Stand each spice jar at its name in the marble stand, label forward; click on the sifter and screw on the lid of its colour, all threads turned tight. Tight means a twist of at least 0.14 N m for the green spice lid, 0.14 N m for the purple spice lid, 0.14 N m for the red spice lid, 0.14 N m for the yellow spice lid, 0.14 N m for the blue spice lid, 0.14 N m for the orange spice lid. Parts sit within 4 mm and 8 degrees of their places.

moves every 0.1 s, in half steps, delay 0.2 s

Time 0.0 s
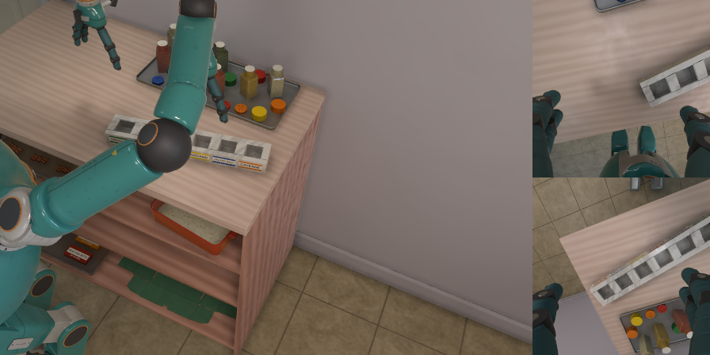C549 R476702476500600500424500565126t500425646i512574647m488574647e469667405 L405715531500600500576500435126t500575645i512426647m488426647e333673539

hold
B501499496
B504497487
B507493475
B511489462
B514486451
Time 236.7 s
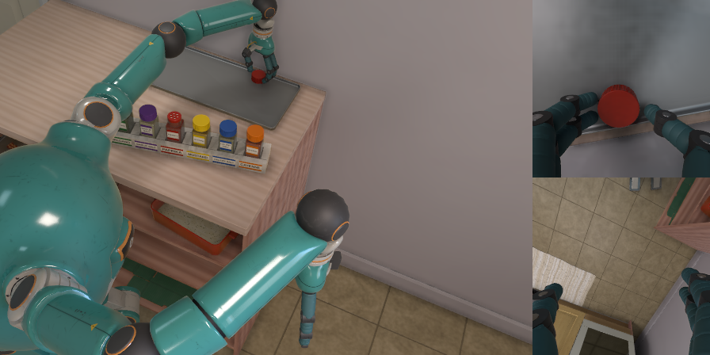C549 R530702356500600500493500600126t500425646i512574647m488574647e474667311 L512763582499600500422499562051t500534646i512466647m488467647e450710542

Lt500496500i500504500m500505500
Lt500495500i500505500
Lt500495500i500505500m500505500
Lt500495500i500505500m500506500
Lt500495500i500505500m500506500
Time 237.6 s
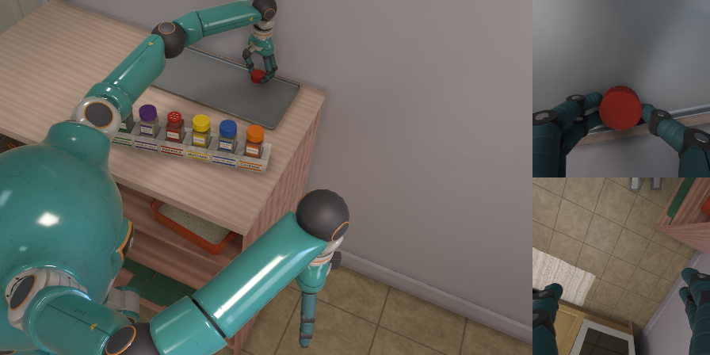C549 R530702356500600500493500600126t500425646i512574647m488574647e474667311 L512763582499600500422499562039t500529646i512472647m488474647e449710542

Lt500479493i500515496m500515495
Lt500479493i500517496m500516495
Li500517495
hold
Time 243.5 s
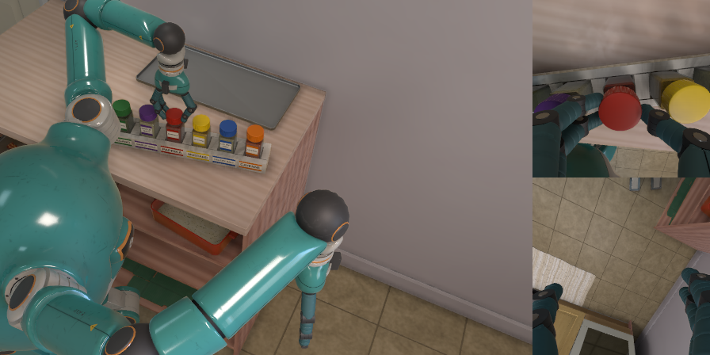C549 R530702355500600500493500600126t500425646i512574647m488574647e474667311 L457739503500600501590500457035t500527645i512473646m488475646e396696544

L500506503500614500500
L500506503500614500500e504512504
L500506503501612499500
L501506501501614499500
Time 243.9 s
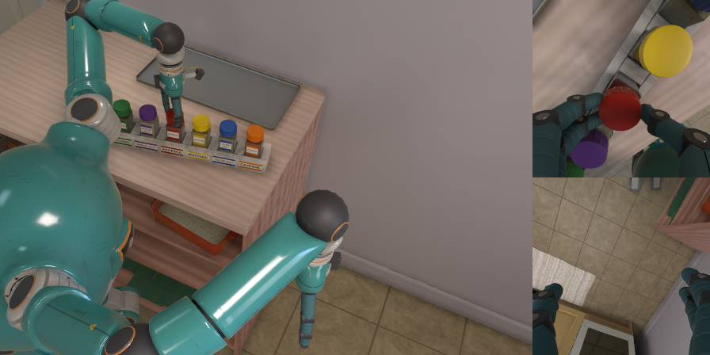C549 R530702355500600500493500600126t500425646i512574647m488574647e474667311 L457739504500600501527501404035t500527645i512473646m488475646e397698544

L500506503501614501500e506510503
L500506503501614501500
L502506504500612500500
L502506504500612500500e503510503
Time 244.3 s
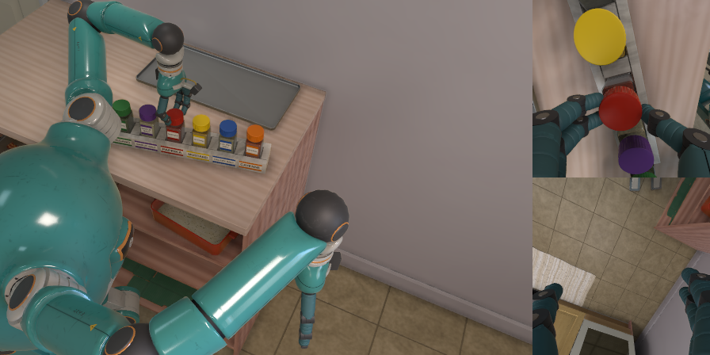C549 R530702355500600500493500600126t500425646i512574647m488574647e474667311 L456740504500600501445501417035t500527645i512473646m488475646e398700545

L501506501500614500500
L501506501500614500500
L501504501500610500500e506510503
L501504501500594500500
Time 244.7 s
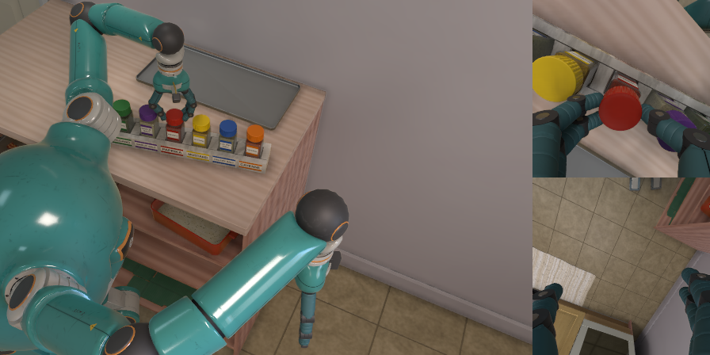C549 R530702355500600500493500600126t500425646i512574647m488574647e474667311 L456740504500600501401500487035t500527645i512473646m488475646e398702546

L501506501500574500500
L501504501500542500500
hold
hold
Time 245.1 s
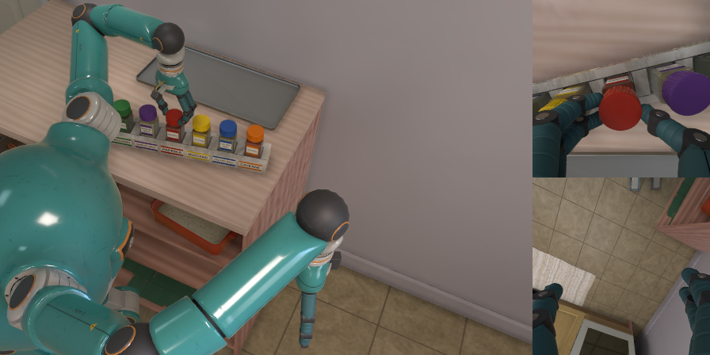C549 R530702355500600500493500600126t500425646i512574647m488574647e474666311 L457740504500600501412500547035t500527645i512473646m488475646e399703546

L500500500
hold
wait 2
L501504501500506500500t500482494i500513497m500513496
Lt500493498i500506499m500506499
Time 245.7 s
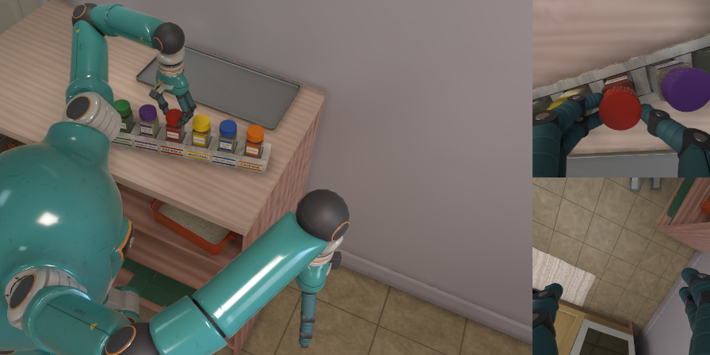C549 R530702356500600500493500600126t500425646i512574647m488574647e474666311 L457740504500600501413500550035t500527645i512473646m488475646e399703546

L500504503500478500500t500501500i500499500m500499500
L499504501500442500500t500502500i500498500m500498500
L499502501500412500500t500503500i500497500m500497500
L500502500500394500500t500504500i500496500m500496500e496496499
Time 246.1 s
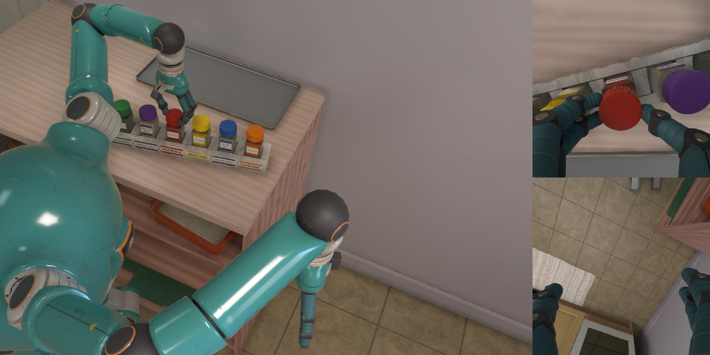C549 R530702355500600500493500600126t500425646i512574647m488574647e474666311 L457740504500600501408500540038t500528645i512472647m488474647e399703546

L499500499500386500500t500504500i500496500m500495500
L499500499500384500500t500503500i500498500
L500500497500384500500m500498500e499492499
L500500497500386500500
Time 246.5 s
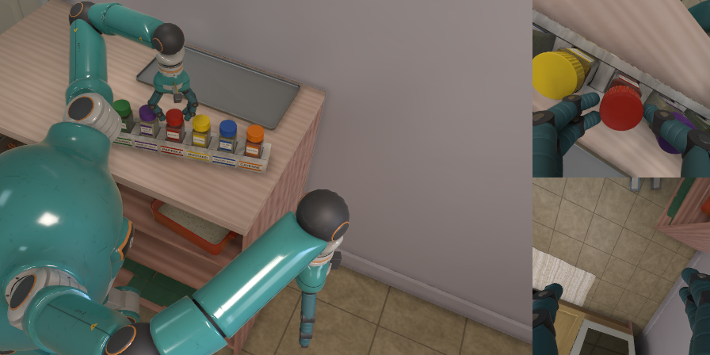C549 R530702356500600500493500600126t500425646i512574647m488574647e474667311 L456740504500600501408501462047t500532645i512468647m488469647e398702545

L501500499500384500500
L501500499500384500500e499492499
L501500499500386500500
L501500499500386500500
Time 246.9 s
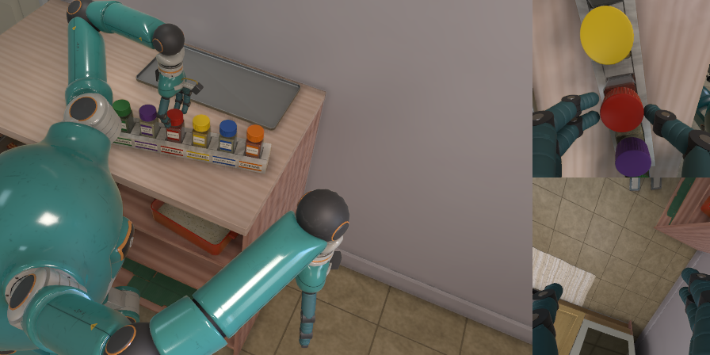C549 R530702356500600500493500600126t500425646i512574647m488574647e474666311 L457740504500600501471501404048t500533645i512468647m488468647e397699545

L500500500500384500500e498492496
L500500500500384500500
L501500499500384500500
L503500500500384500500e500492497
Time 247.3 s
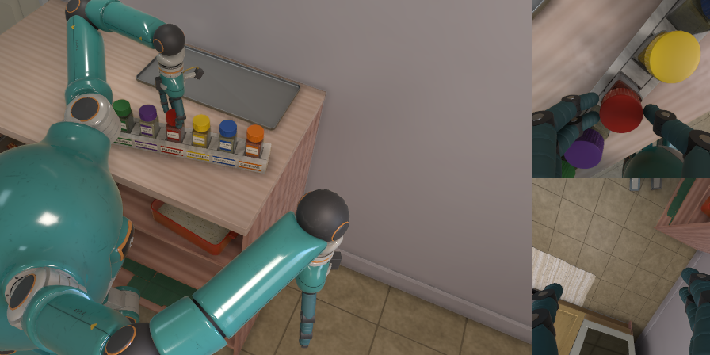C549 R530702355500600500493500600126t500425646i512574647m488574647e474666311 L457740504500600501555501416048t500533645i512468647m488468647e397697544

L503500500500386500500
L501500501500388500500
L500500500500402500500e496492496
L500500500500426500500
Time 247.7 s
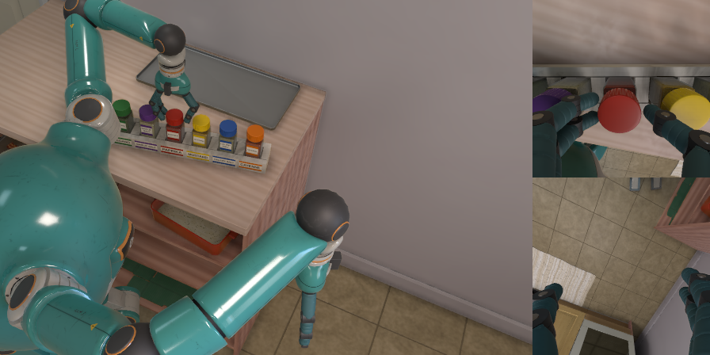C549 R530702356500600500493500600126t500425646i512574647m488574647e474667311 L457740503500600501599500488048t500533645i512468647m488468647e396695543

L501500501500460500500
L501500501500486500500
hold
hold
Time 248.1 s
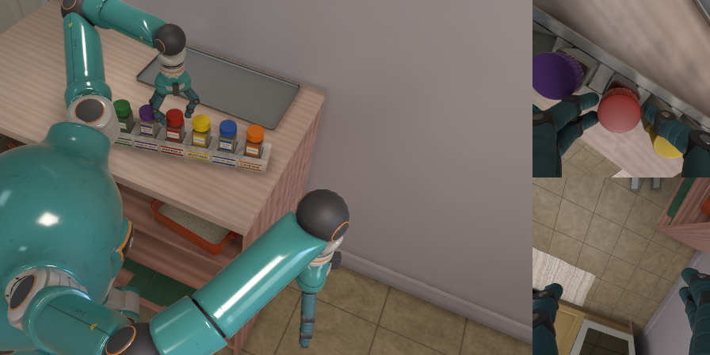C549 R530702356500600500493500600126t500425646i512574647m488574647e474667311 L457740504500600501594500533048t500533645i512468647m488468647e395694543

L500500500500506500500t500496500i500504500m500504500
L500500500500510500500t500495500i500505500m500505500
L500500500500512500500t500495500i500505500m500505500
L500500500500514500500t500495500i500505500m500501500
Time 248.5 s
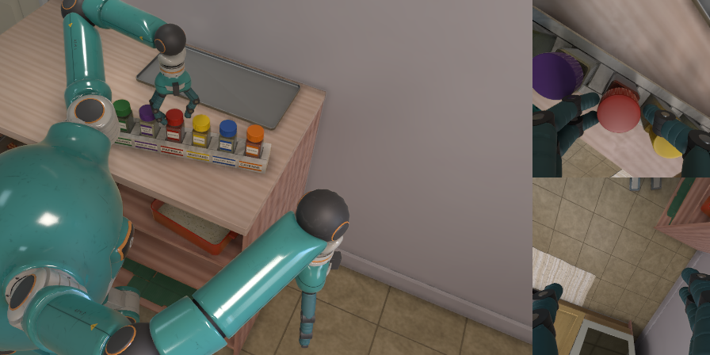C549 R530702356500600500493500600126t500425646i512574647m488574647e474667311 L457740504500600501595500531045t500532645i512469647m488470647e395694543

L500502500500516500500t500498500i500501500
L500502500500524500500t500493498i500505499m500506499
L500500500500542500500t500486496i500511497m500512497
L500500500500562500500t500481493i500516495m500517495e506510505
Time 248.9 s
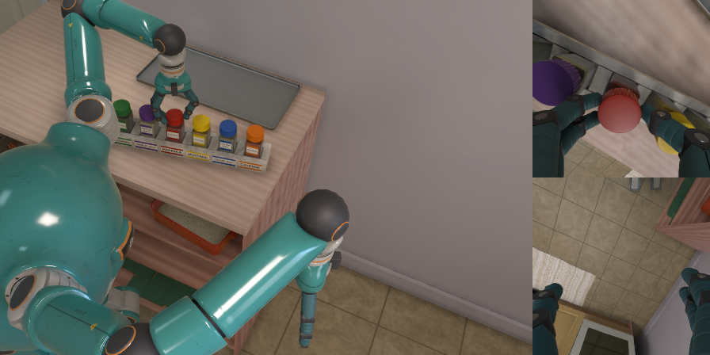C549 R530702356500600500493500600126t500425646i512574647m488574647e474667311 L457740504500600501598500520040t500528646i512471647m488471647e395694543

L500500497500586500500
L498500496500606500500t500481494i500516496m500516496
L497500497500614500500e504510504
L497500497500616500500
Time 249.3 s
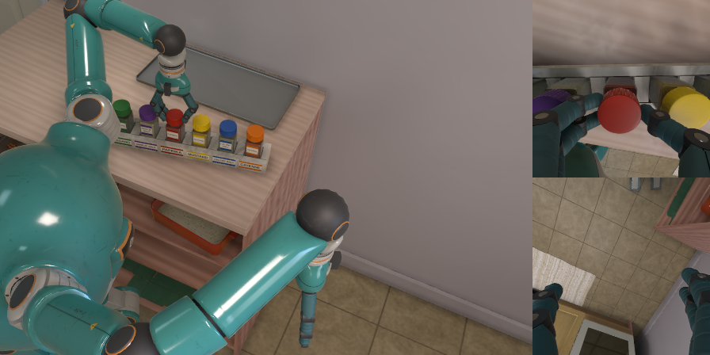C549 R530702356500600500493500600126t500425646i512574647m488574647e474666311 L457740503500600501594501466036t500526645i512473646m488473646e396695544

L497500497500616500500
L497500497500614500500e502510504
L496500499500616500500
L496500502500616500500e502516504
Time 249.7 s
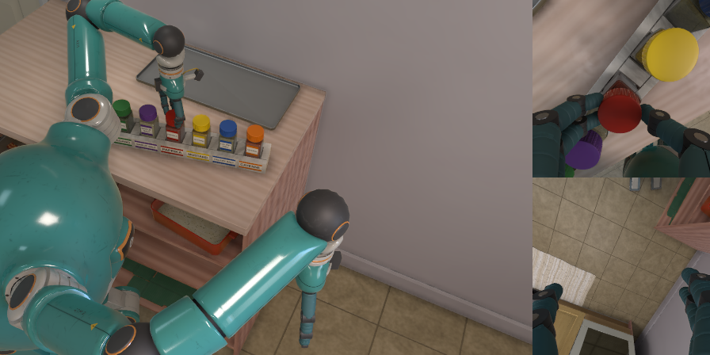C549 R530702356500600500493500600126t500425646i512574647m488574647e474666311 L457741503500600502534502406036t500527645i512473646m488474646e397697544

L496500502500614500500
L497500500500610500500
L497500500500586500500
L497500500499560501500
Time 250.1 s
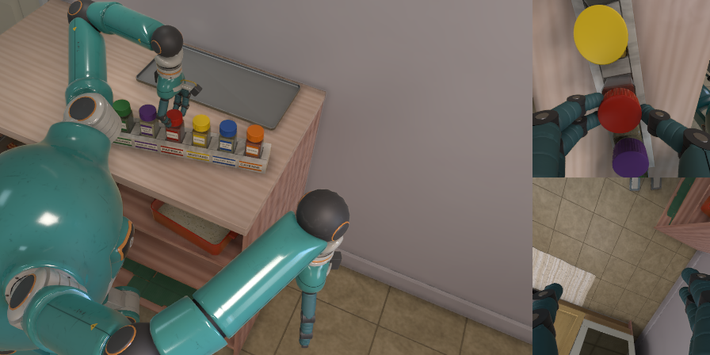C549 R530702356500600500493500600126t500425646i512574647m488574647e474666311 L456741503501600502451502413036t500526645i512473646m488474646e397700545

L499500501499548501500
L499500501500546500500e503510503
L497500500500544500500
L497500500500544500500
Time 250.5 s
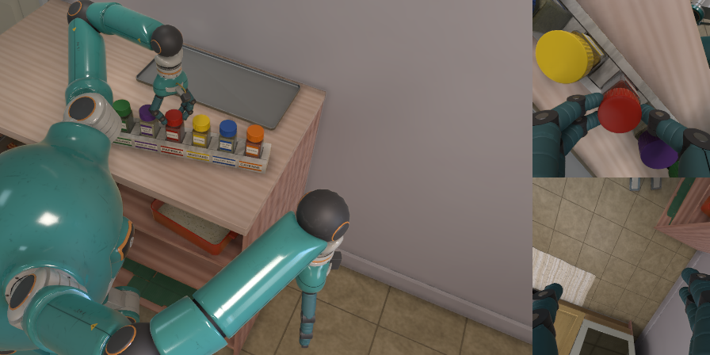C549 R530702356500600500493500600126t500425646i512574647m488574647e474666311 L456741503501600501416501445036t500526645i512473646m488474646e397700545

L499500501500544503500
L499500501500544503500
L499500501500534500500
L499500501500522500500
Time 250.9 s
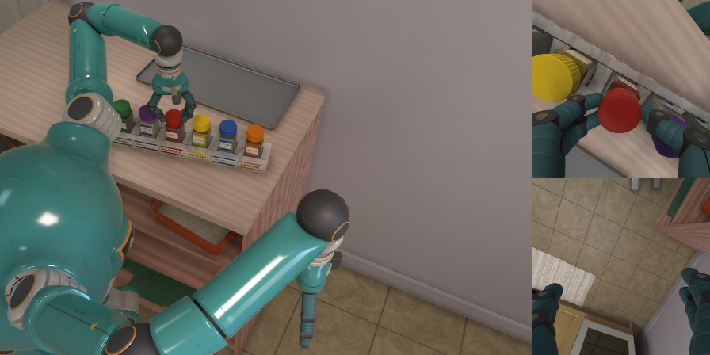C549 R530702355500600500493500600126t500425646i512574647m488574647e474667311 L456741503500600502403501475036t500526645i512473646m488474646e398702545

L500500500500494500500
hold
hold
hold
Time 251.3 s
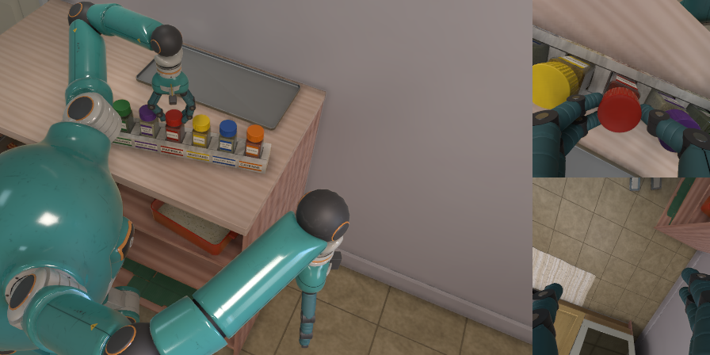C549 R530702356500600500493500600126t500425646i512574647m488574647e474667311 L456741504501600502402501481036t500526645i512473646m488474647e397702545

hold
Lt500488496i500511497m500510497
L499498499t500497499i500503499m500502499
Lt500501500i500499500m500499500
L500498500t500502500i500498500m500498500
Lt500503500i500497500m500497500
L500494500t500505500i500495500m500495500
L500484500t500514500i500487500m500486500
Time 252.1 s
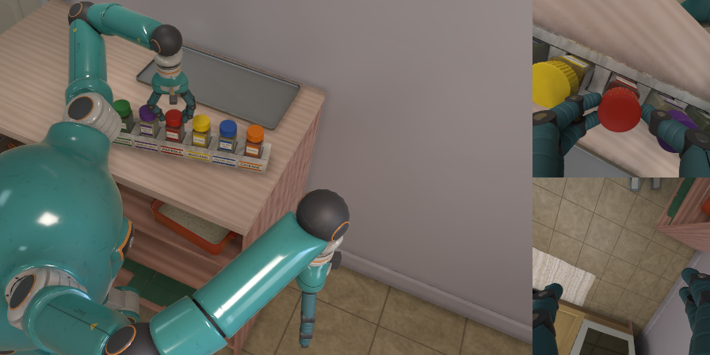C549 R530702356500600500493500600126t500425646i512574647m488574647e474667311 L456740503501600502402501481040t500529645i512471647m488472647e397702545

L499470501t500519500i500482500m500482500
L499454501i500486500
L500442500
L500436500
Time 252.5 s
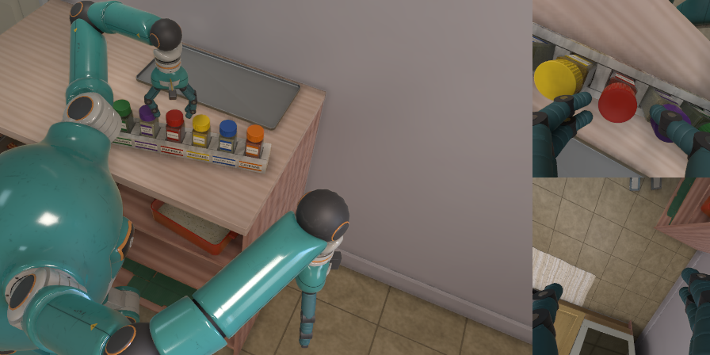C549 R530702356500600500493500600126t500425646i512574647m488574647e474667311 L456735504501600501402501481070t500544646i512457647m488457647e398701545

L500436500
L500448500
L501464501e514482497
L500482500e501484496
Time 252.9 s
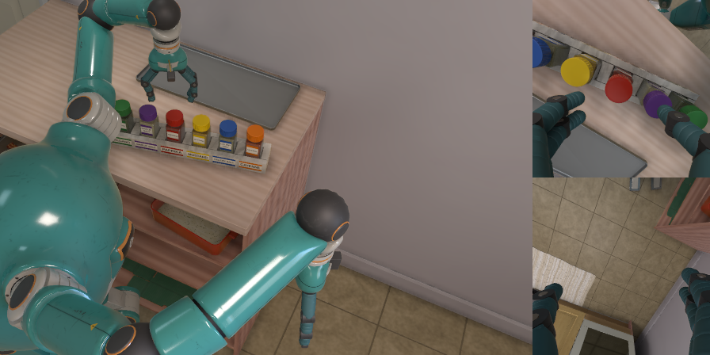C549 R530702356500600500493500600126t500425646i512574647m488574647e474667311 L456722503501600501402501482080t500549645i512452647m488452647e404698546

hold
hold
hold
hold
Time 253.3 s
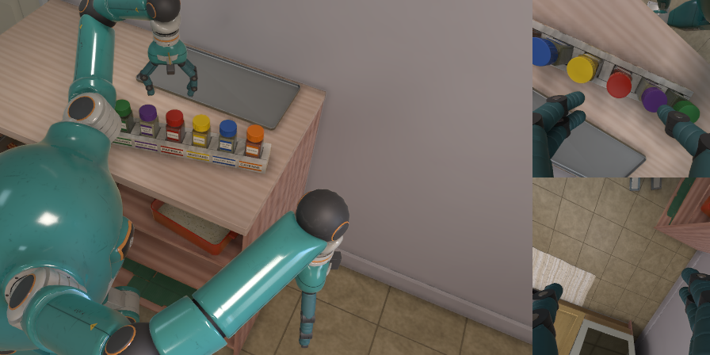C549 R530702356500600500493500600126t500425646i512574647m488574647e474666311 L455718503501600501402501481080t500549645i512452647m488452647e406696546

hold
hold
hold
hold
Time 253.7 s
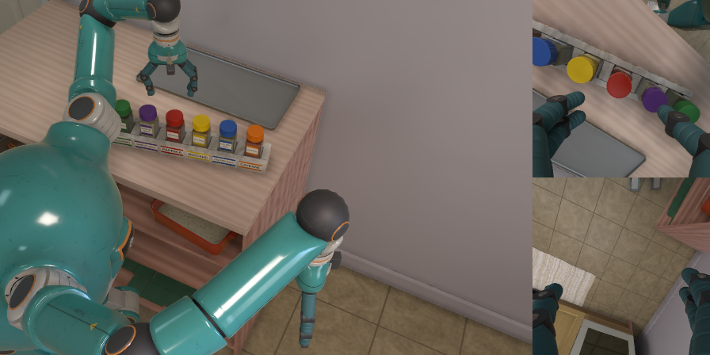C549 R530702356500600500493500600126t500425646i512574647m488574647e474666311 L455718503501600501402501482080t500549645i512452647m488452647e406696546

hold
hold
hold
hold
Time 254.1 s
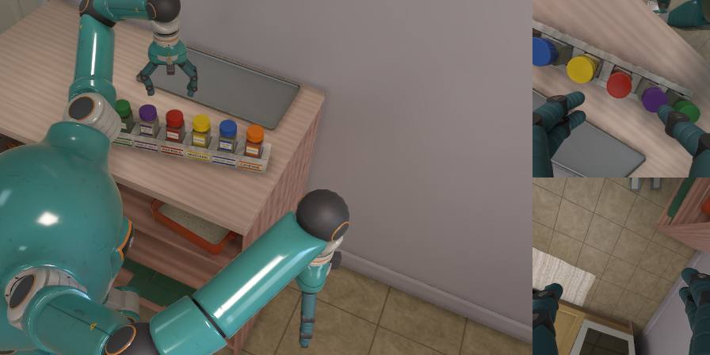C549 R530702356500600500493500600126t500425646i512574647m488574647e474666311 L456718503501600501402501481080t500549645i512452647m488452647e406696546

done
